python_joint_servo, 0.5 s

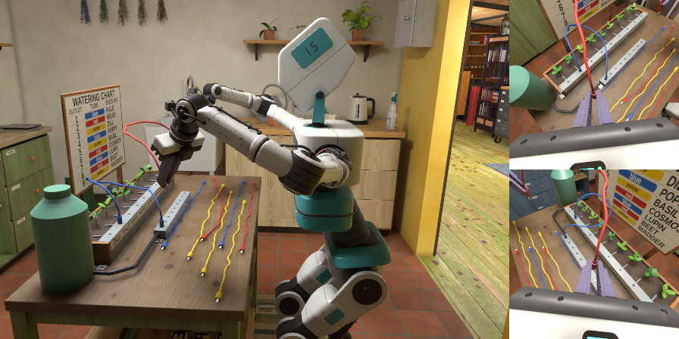R joints 116 47 -93 92 113 -63 1, 567 -116 243, 39 53 -75, 74 -67 -10, 12. L joints 121 68 -95 91 115 -80 -13, 525 317 240, 40 -41 -82, -65 -75 6, 12. Torso joints 235. Base. Camera 242 1375 570, 3 -96 -27, -100 -4 1
right.servo_j([2.018, 0.814, -1.631, 1.604, 1.979, -1.105, 0.017])
right.gripper.move(0.012)
left.servo_j([2.112, 1.189, -1.653, 1.586, 2.000, -1.403, -0.233])
left.gripper.move(0.012)
torso.move(0.235)
base.move(0.000, 0.000, 0.000)

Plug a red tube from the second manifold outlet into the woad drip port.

right.servo_j([1.932, 0.675, -1.765, 1.712, 1.671, -0.766, 0.390])
right.gripper.move(0.000)
left.servo_j([1.977, 1.207, -1.731, 1.948, 1.751, -1.012, 0.179])
left.gripper.move(0.000)
